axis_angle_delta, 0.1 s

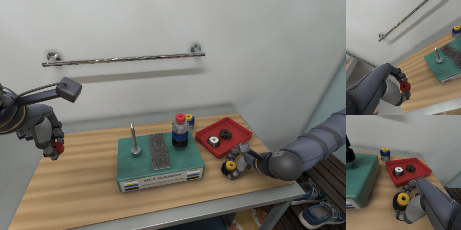R 468 -51 30, 20 38 -90, 88 -47 0, 50, tips 15 15 124, 23 79 125, 6 80 125, -10 40 63, -21 39 57. L 467 430 284, 0 0 -100, -100 -6 0, 25, tips 15 -26 124, 23 -66 126, 6 -66 125, -10 -43 56, -22 -42 51. Base. Camera 131 268 576, 77 -23 -60, -29 -96 0

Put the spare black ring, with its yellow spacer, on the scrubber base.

right position: -0.1 0.1 1.7; rotation: -0.96 -0.28 -0.07 0.2; gripper: 3.4; thumb: 0.0 1.4 -0.2; index: 0.0 -0.9 -0.1; middle: 0.0 -1.0 -0.2; ring: 0.0 0.0 -0.2; little: 0.1 0.1 -0.2
left position: 0.0 0.0 0.0; gripper: 1.0; thumb: 0.1 -1.3 -0.3; index: -0.1 0.7 -0.2; middle: 0.0 0.7 -0.2; ring: 0.0 0.0 0.0; little: 0.0 0.0 0.0
base: 0.0 0.0 0.0
